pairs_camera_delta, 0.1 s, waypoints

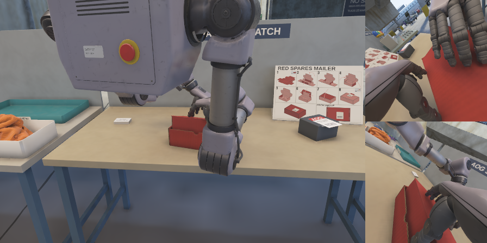R 72 0 1087, -14 80 58, -58 -55 61, 96, tips 15 -10 123, 26 106 124, 5 106 125, -16 107 121, -40 102 103. L 100 -29 1228, 5 93 37, -95 -8 31, 96, tips 15 7 123, 26 -107 124, 5 -104 126, -16 -104 122, -39 -100 104. Base. Camera 520, -4 -93 -37

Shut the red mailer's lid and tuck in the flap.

R: position x=+5 y=+12 z=-17 rotation rx=-2.3 ry=+0.1 rz=-1.9 thumb thumb_x=-1 thumb_y=+1 thumb_z=+1 index index_x=+0 index_y=+1 index_z=+0 middle middle_x=+0 middle_y=+0 middle_z=+0 ring ring_x=+0 ring_y=-1 ring_z=+0 little little_x=+0 little_y=-1 little_z=+0 | L: position x=-1 y=+4 z=+0 rotation rx=-0.3 ry=+0.4 rz=-0.3 grip=-1 thumb thumb_x=+3 thumb_y=-3 thumb_z=+1 index index_x=+0 index_y=-3 index_z=-2 middle middle_x=+0 middle_y=+1 middle_z=+0 ring ring_x=+0 ring_y=+0 ring_z=+0 little little_x=+0 little_y=+0 little_z=+0 | base forward=+0 left=+0 turn_left=+0.0
